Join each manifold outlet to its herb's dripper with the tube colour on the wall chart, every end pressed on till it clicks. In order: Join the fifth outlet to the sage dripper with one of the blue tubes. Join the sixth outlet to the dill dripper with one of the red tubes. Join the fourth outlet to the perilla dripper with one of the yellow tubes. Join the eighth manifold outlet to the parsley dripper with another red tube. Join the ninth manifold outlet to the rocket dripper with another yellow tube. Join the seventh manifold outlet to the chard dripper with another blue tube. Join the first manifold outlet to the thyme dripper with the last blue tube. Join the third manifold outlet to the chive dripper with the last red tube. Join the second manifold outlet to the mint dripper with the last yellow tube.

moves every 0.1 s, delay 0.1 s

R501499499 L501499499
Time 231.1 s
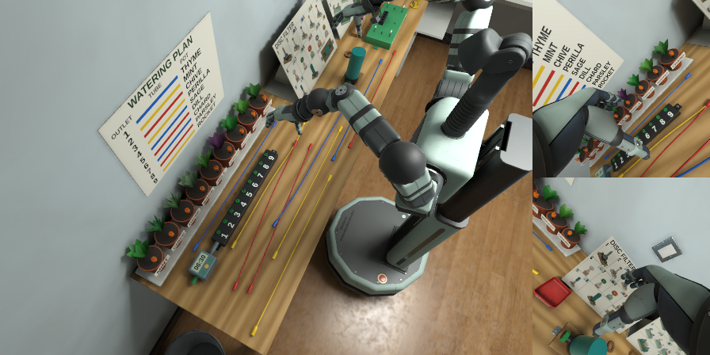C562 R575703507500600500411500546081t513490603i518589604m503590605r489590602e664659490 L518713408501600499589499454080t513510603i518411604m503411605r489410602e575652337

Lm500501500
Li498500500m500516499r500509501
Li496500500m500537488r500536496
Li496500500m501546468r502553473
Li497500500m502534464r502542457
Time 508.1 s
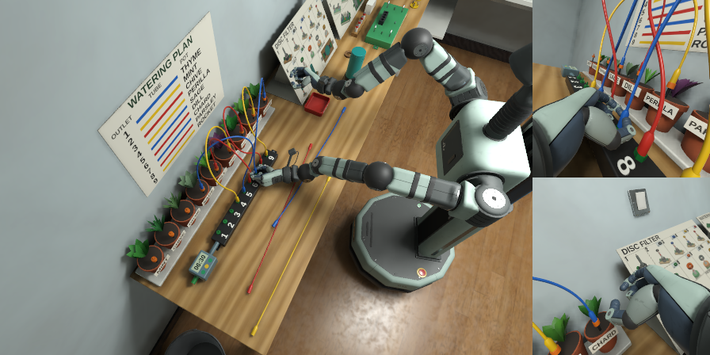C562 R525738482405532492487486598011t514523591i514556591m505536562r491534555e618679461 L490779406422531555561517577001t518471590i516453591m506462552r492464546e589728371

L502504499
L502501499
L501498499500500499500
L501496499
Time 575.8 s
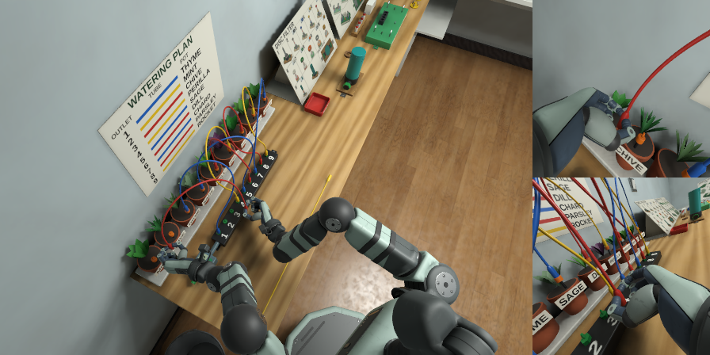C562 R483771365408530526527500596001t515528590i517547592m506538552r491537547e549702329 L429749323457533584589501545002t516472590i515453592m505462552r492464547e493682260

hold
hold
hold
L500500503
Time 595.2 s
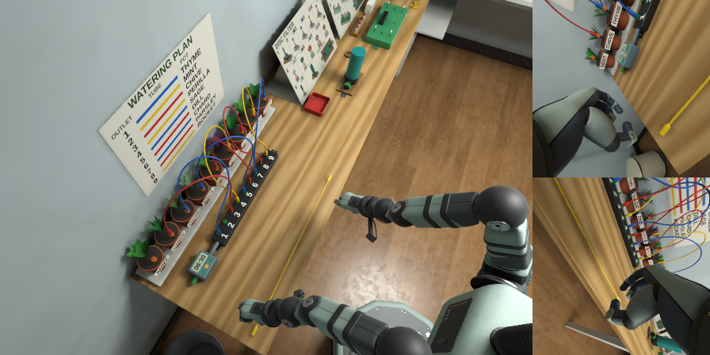C562 R571762361516594530411500545010t515523590i514556591m506536562r491534555e625660315 L492763273485594469589499454010t515477590i514444592m505464562r492466555e565667249

hold
hold
hold
hold
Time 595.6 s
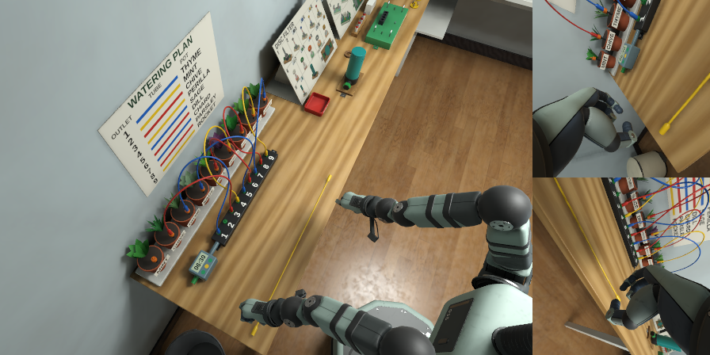C562 R571762361515594530411500545010t515523590i514556591m506536562r491534555e625660315 L493762273485594469589500454010t515477590i514444592m505464562r492466555e565667249

hold
R500502506 L502502498
R498505514 L501505497
R496510524 L501510496
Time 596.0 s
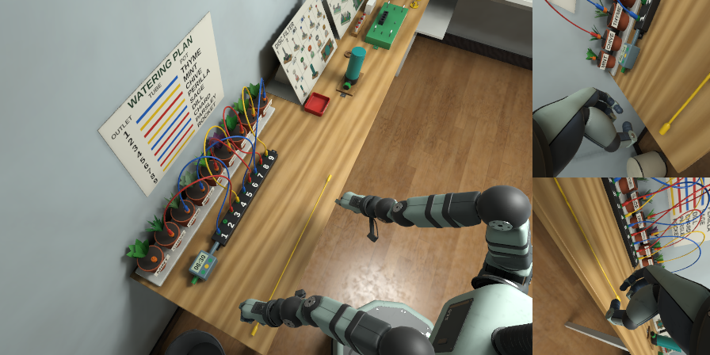C562 R571762362515594530411500545010t515523590i514556591m506536562r491534555e625660316 L493762273484594469589500454010t515477590i514444592m505464562r492466555e565667249

R495513533 L501513495
R494517541 L502516493
R493518546 L502518493
R492519548 L502519492
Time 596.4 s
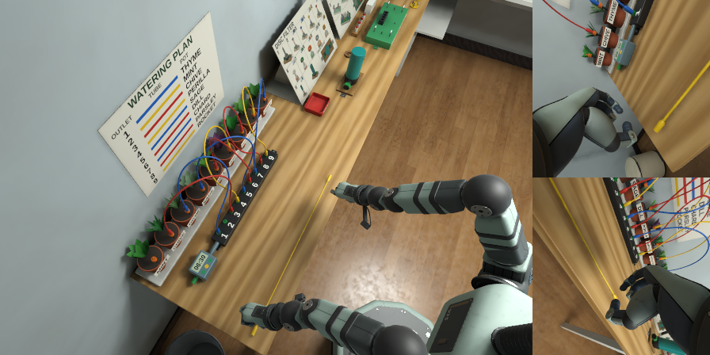C562 R569768375516594530411500546010t515523590i514556591m506536562r491534555e621666326 L493768271485594469589500454010t515477590i514444592m505464562r492466555e563669249

R492519547 L501519492
R493517543 L501517492
R495514536 L502514493
R496510527 L502510494
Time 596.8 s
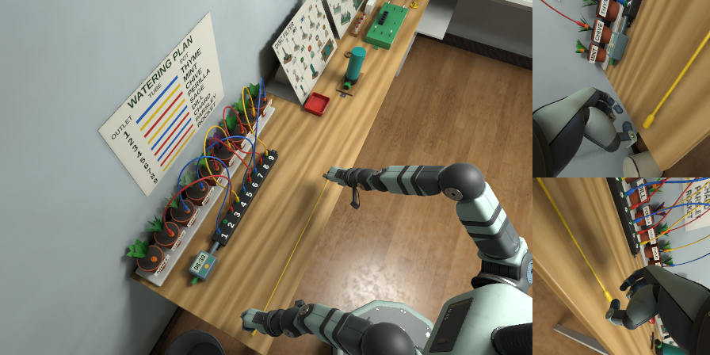C562 R565776395516594530411501546010t515523590i514556591m506536562r491534555e618677340 L493776268485594469589500454010t515477590i514444592m505464562r492466555e559673251

R498507518 L501507496
R499503509 L501504498
R500500502
hold
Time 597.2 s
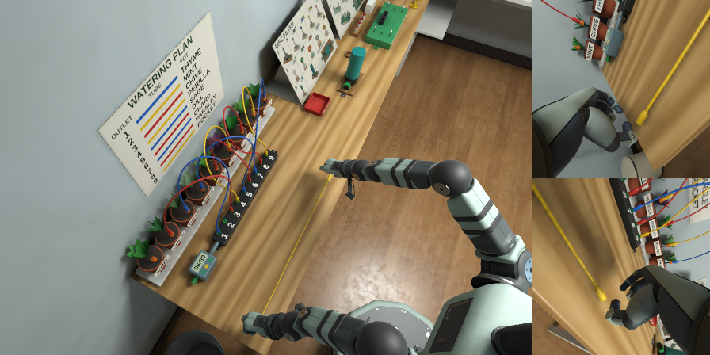C562 R564780404516594530411500546010t515523590i514556591m506536562r491534555e617683345 L494779267485594469589500454010t515477590i514444592m505464562r492466555e557674251

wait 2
L500499499
R500499499
hold
R500499498
hold
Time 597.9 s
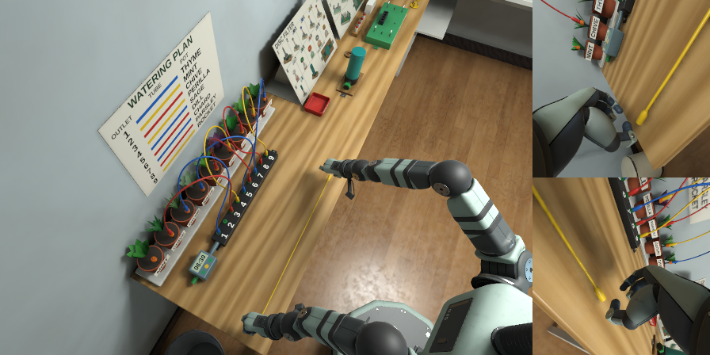C562 R564779404516594530411500546010t515523590i514556591m506536562r491534555e617683345 L494779267485594469589500454010t515477590i514444592m505464562r492466555e557674251

hold
R500504499 L501505500
R499509499 L500510500
R499514498 L500515501
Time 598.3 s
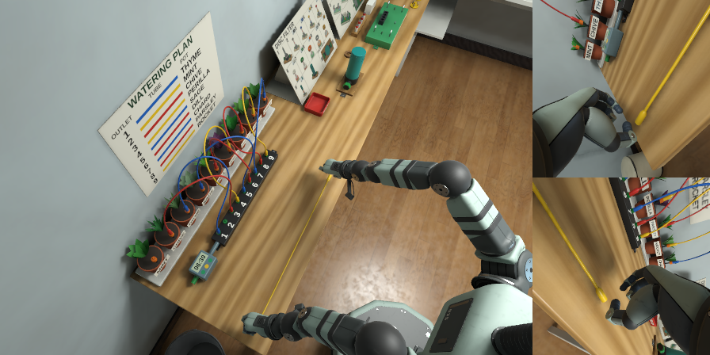C562 R564781403516594530411500546010t515523590i514556591m506536562r491534555e617684345 L494781267485594469589500454010t515477590i514444592m505464562r492466555e557675252

R499516498 L500516501
R500515498 L500514500
R500511499 L500511499
R501508499 L501509499
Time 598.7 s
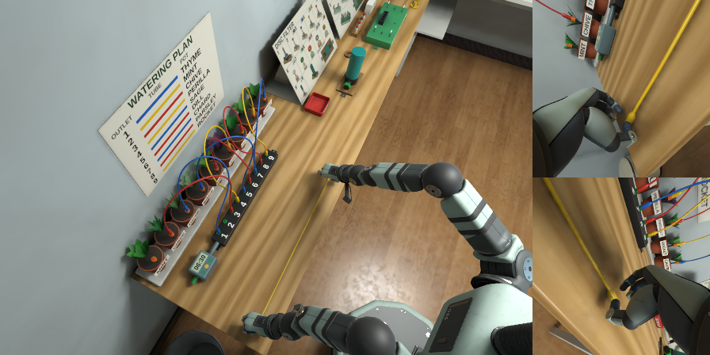C562 R563787403516594530411500546010t515523590i514556591m506536562r491534555e614688346 L493787267485594469589500454010t515477590i514444592m505464562r492466555e554679254

R501507499t500501500i500499500 L501508499t500498500i500502500
R501505500t500505500i501495500 L501505499t500495500i501505500
R500503500 L500502499i501505500
Ri500495500 L500501500i501505500
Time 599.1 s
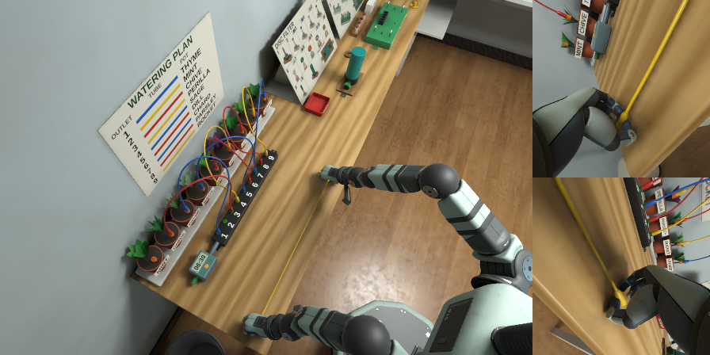C562 R563790403516594530411500546006t515526590i515553591m506536562r491534555e613690347 L493790267484594469589500454006t515474590i515447592m505464562r492466555e553682255

Ri500496500 L501501499i500505500
Rt500501500i500496500 Lt500499500i500505500
R501501499t500497500i500499500 Lt500501499i500501499
Rt500501498i500497498r500500499 Lt501497497i501504497m500499498r500500499
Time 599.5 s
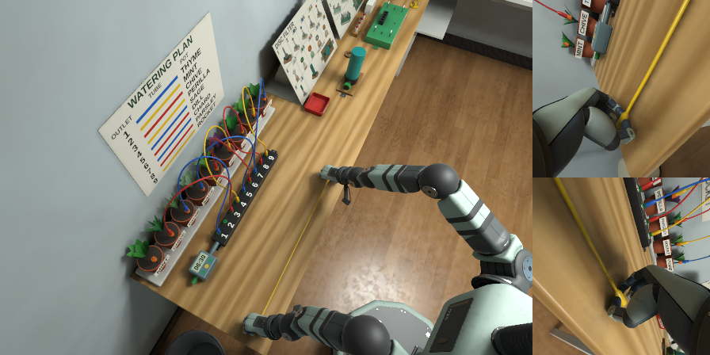C562 R563790403515594530411500546003t514527591i515549591m506536562r491534555e613691347 L493790268484594470589500454002t515473591i515451592m505464562r492466555e552682255

Rt501506497i501494497m500500497r500500497 Lt501493496i502507496m500500497r500500497
Rt501508496i501492496 Lt501492496
Rt501507497i501493497m500500497r500500498 Lt500494498m500500497r500500498
Rt501508497i502492496m500500497r500500498 Lt500493498r500500498
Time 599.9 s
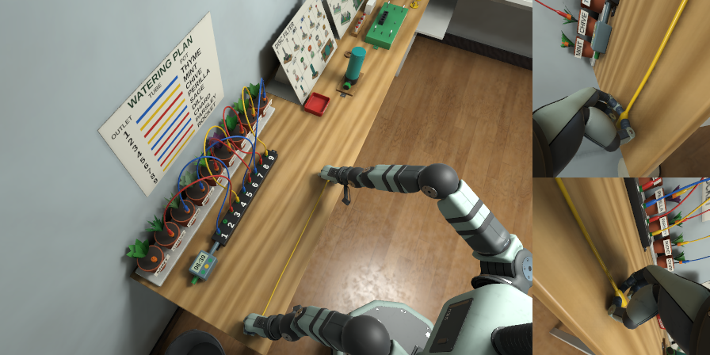C562 R563790403516594530411500546001t515528589i515548590m506536559r491534553e613691347 L493790267484594469589500454001t515472589i517452591m505464559r492466552e552682255

Ri502491496r500500498 Lm500500497r500500498
R501500499m500500497r500500498 Lt501492497i500509496r500500498
Rr500500498 Lt501492497m500500497r500500498
hold
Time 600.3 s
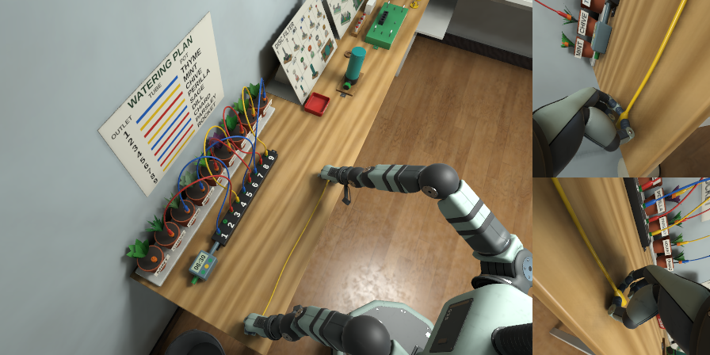C562 R563790403515594530411500546001t515528589i517548591m506536556r491534550e613691347 L493790267484594470589500454001t515472590i515452591m505464556r492466550e552682255

Rm500500498r500501498 Lt501491496m500500498r500499498
R501496499 L501496499
R500490498 L501491499m500499499
R500484499500500501500m500501499r500501499 L500486500501501501500t501493497i501507496m500499499r500499499
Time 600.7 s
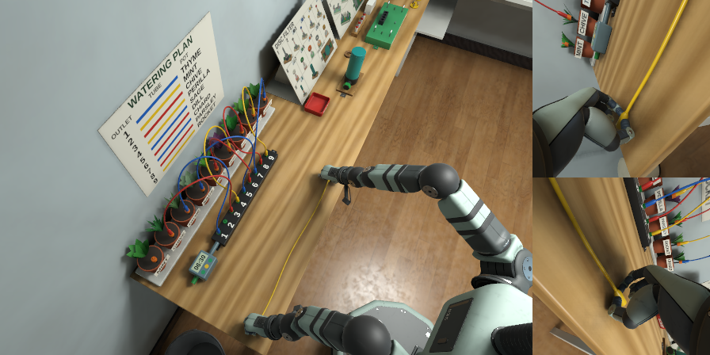C562 R563789403516594530411500546001t515528590i517547591m506536554r491535548e613690347 L493789267485594469589500454001t515472590i515452592m505464554r492465548e553682255

R500482499500500502500t501505498i500495497 L500484499502500501500t501496499i501505498m500499499
R501482499498500504500t501503499i499496498r500501499 L500483499505500500500t501497499i501504498
R501484499496501506500 L501485499508499500500
R501482499493501510500 L501483499511499500500m500500501
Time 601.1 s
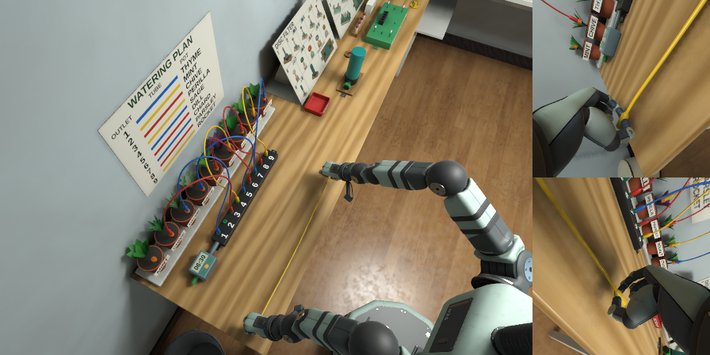C562 R563783403512595528411498546002t515528590i516548591m506537553r491536547e616686346 L493783268484595474589502454002t515472590i515452592m505462553r492464547e554677252

R502480499491501513500t500503499 L501481498514499500500
R503477499490501515500 L501479498517499500500
R502477498490502516500 L501479498518499501500
R502477497490503516500 L501479499518498500500
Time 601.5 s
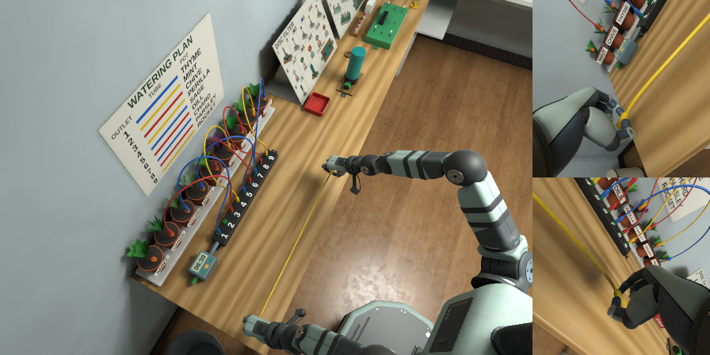C562 R563775402494599516413487548002t515528590i515548591m506537553r491536547e626681351 L494776268484599494590512457002t515472590i516452592m505462554r492464547e554671241

R502477496490504515500 L501479499517497500500
R502477495489504515500 L501479500517497500500
R502478494489504515500 L502479500517497499500
R502478494489504515500 L502479500518497499500
